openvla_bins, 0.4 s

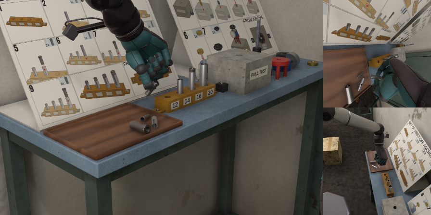R -12 -34 954, 39 92 7, 22 -17 96, 1, tips 18 34 106, 19 56 108, 7 44 67, -10 41 60, -21 40 54. Camera 364, 0 -94 -34

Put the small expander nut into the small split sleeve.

148 105 159 114 89 41 2 129 130 126 129 126 126 128 129 125 128 129 126 128 129 127
